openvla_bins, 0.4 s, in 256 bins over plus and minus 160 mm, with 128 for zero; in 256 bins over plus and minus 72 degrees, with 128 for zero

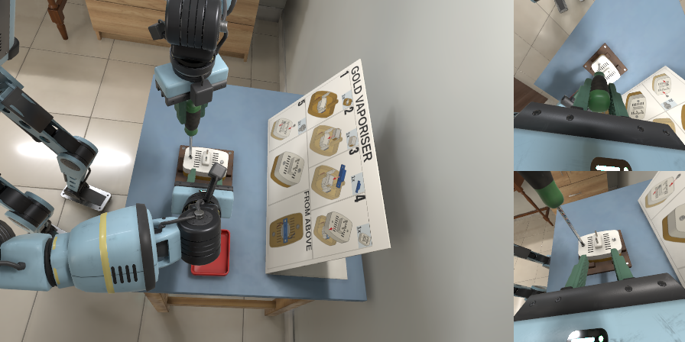R -112 11 736, -9 -45 89, 98 10 15, 42. L -126 -111 652, -19 47 86, 84 -39 39, 29. Camera 758, 18 -46 -87

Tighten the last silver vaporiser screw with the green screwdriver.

128 128 128 128 128 128 97 130 128 128 111 170 204 1
